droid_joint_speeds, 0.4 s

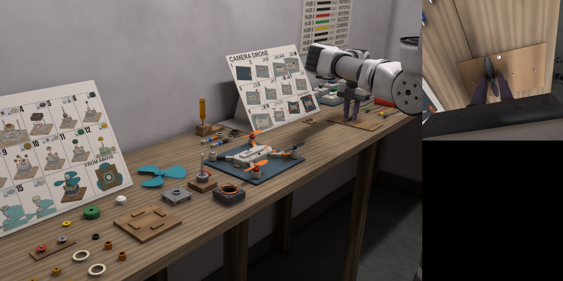R joints 17 92 99 70 86 82 3, 628 -494 23, 1 1 -100, -100 0 -1, 23. Torso joints 605. Base. Camera -33 947 504, 65 -67 -36, -71 -70 0

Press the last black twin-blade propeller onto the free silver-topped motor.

[0.00, 0.00, 0.00, 0.00, 0.00, 0.00, 0.00, 1.00, 0.000, 0.000, 0.000, 0.000]
